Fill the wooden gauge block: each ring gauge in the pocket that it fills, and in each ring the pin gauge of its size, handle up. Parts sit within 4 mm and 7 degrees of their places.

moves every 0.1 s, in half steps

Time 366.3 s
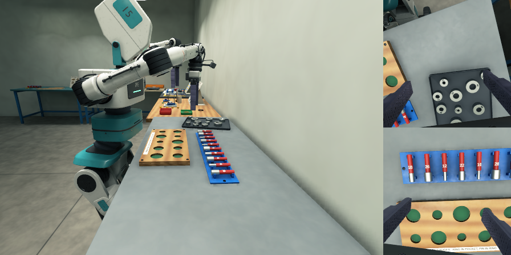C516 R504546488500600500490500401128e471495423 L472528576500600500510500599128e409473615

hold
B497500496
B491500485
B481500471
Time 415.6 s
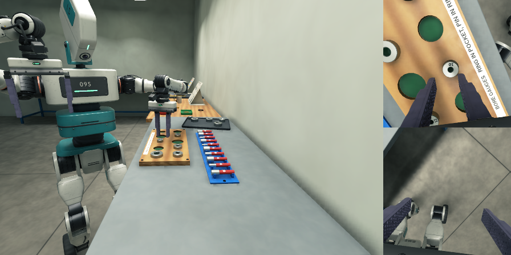C516 R379539406500600500419500441128e307491399 L467581479500600500403500524040e483528549

L562494569
L568498577500500500530
L570500580
L569500578
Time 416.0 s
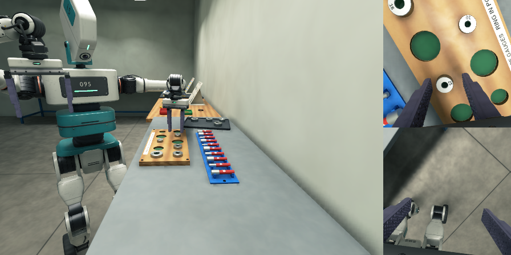C516 R379539406500600500419500441128e307491399 L482581496500600499403500524066e479525568

L569500578
L569500578
L569500578
L569500578
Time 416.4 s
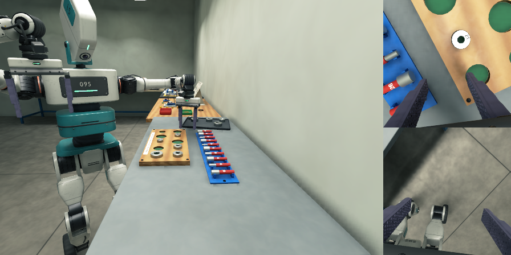C516 R379539406500600500419500441128e307491399 L497581513499600500403500524070e472523582

L571500577
L571500577
L569500578
L569500578
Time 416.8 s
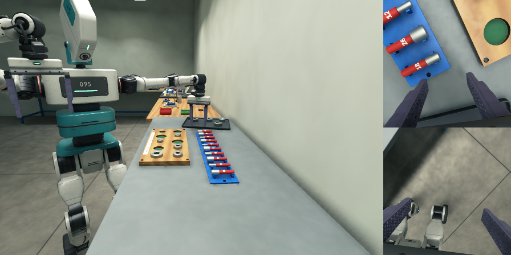C516 R379539406500600500419500441128e307491399 L512581530499600499403500524070e467521589

L569500578e494502512
L569500578e498506504
L569500578
L569500578
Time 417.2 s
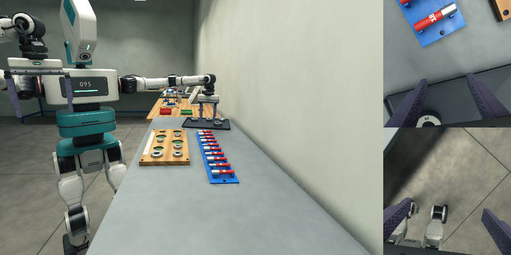C516 R379539406500600500419500441128e307491399 L528581547499600499403499524070e466521590

L571500577
L570500575
L567502572
L555508559
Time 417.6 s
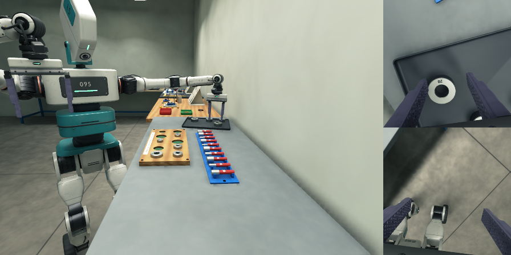C516 R379539406500600500419500441128e307491399 L542581564499600499403499524070e470522585

L537514540
L521514522
hold
hold
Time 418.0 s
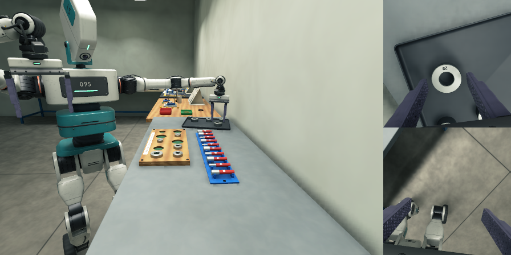C516 R379539406500600500419500441128e307491399 L546583568499600499403500524070e472523581

L502500499
hold
hold
L502512499
L502524499
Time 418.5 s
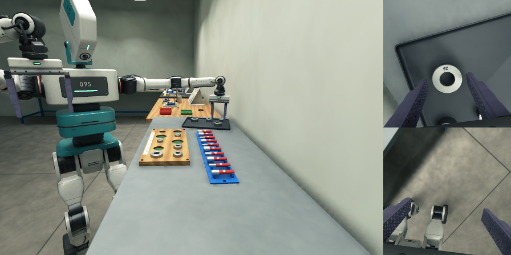C516 R379539406500600500419500441128e307491399 L546584568500600500403500524070e472523581

L500526500
L498522501
hold
hold
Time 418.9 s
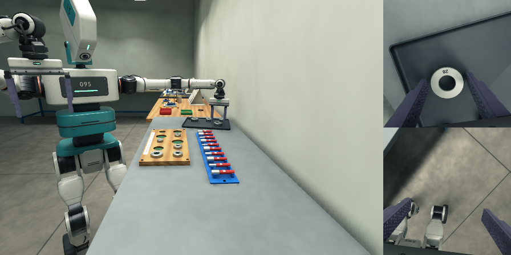C516 R379539406500600500419500441128e307491399 L546589568500600500403500524070e472523581

L500500500
L500500500500500500478
hold
hold
hold
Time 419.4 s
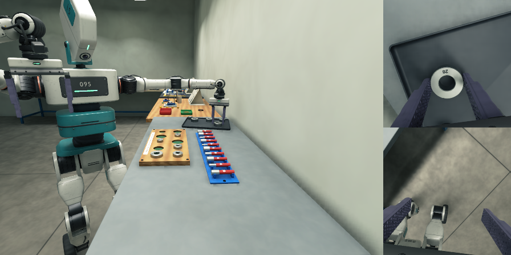C516 R379539406500600500419500441128e307491399 L546589568500600500403500524058e472523581

hold
hold
L500490497
L499472496
L489454481
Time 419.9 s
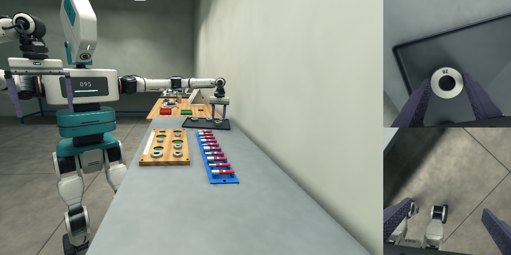C516 R380539406500600500419500441128e307491399 L546585567500600500403500524058e472523581

L471444460
L457452437
L448470422
L443486415
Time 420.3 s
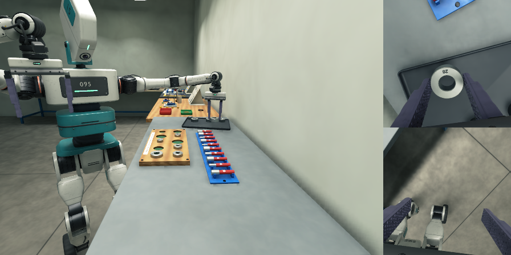C516 R380539406500600500419500441128e307491399 L536577553501600501403501524058e470522585

L440494415
L441498412
L441498412
L441498412
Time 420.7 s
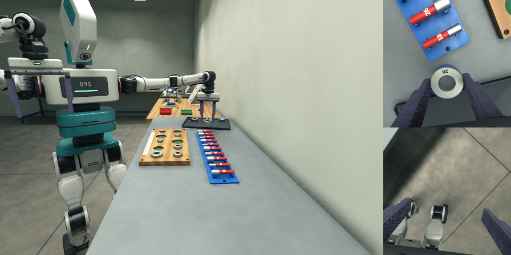C516 R380539406500600500419500441128e307491399 L523577534501600501403500524058e469521585

L441498412
L442498414
L442498414
L442498414
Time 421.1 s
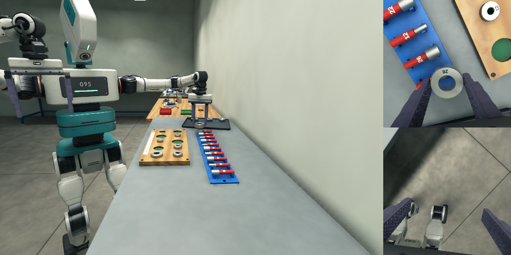C516 R380539406500600500419500441128e307491399 L511577515500600500403500524058e473523580

Re500500500 L442498414e524504455
L442498414
L442496414
L440500415
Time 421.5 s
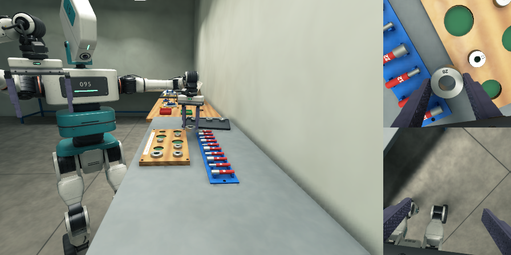C516 R380539406500600500419500441128e307491399 L500577499500600500403500524058e478524569

L442498414
L444502417
L448508422
L459518441
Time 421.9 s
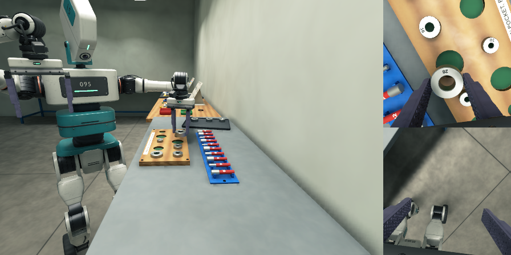C516 R380539406500600500419500441128e307491399 L486578479500600500403500524058e483527553

L475526466
L489522485
L496510495
hold
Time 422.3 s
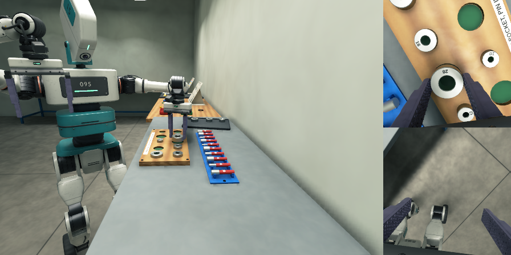C516 R380539406500600500419500441128e307491399 L484582475500600500403500524058e483529549

hold
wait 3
L501502502
L500506503
L498508501
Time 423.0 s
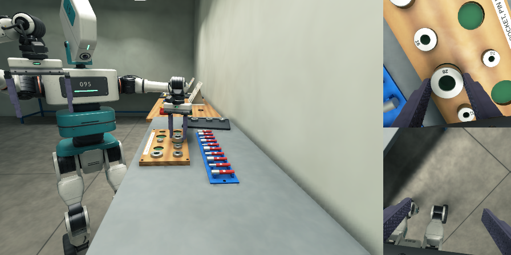C516 R380539406500600500419500441128e307491399 L484583476500600500403500524058e483529550

L500508500
L500508500
L500508500
L500508500
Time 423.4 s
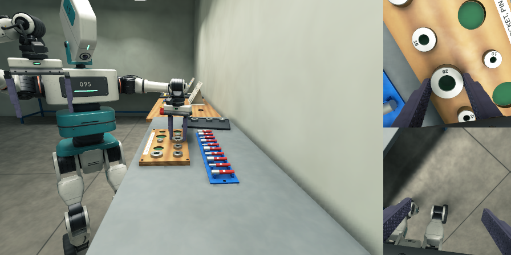C516 R380539406500600500419500441128e307491399 L484586476500600500403500524058e483529550

L500508500
hold
hold
L500502500500500500510
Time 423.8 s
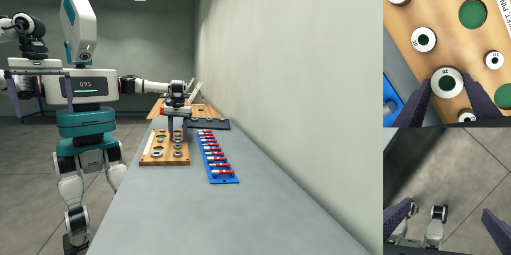C516 R379539406500600500419500441128e307491399 L484587476500600500403500524058e483530550

hold
hold
hold
L498498501
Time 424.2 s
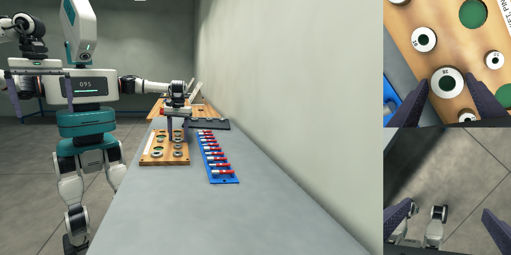C516 R380539406500600500419500441128e307491399 L484587476500600500403500524068e483530550

L500484507
L503470518
L509470546
L515478575
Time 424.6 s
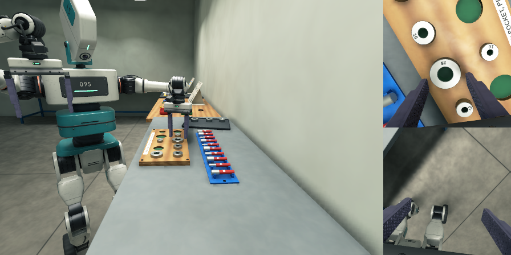C516 R379539406500600500419500441128e307491399 L484583479500600500403500524068e482528555

L518488596
L518496603
L519500605
L520502606
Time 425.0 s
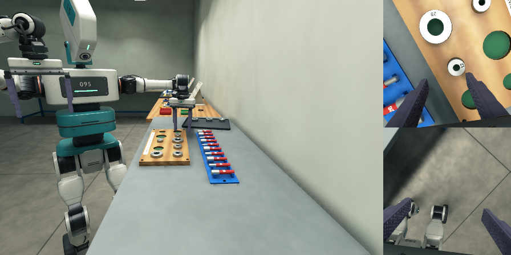C516 R380539406500600500419500441128e307491399 L488581500500600499403501524068e475524576

L519500605
L519500605
L519500605e439482572
L520500606e437488563
